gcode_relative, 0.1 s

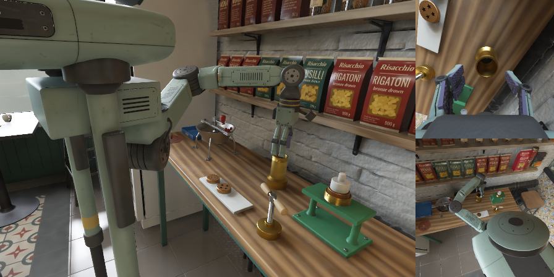R 679 -130 151, -1 -1 -100, 97 22 -1, 84. Base. Camera -16 -515 451, 63 70 -34, 75 -66 2

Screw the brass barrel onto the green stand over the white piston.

G91 G1 X0.7 Y1.0 Z-0.3
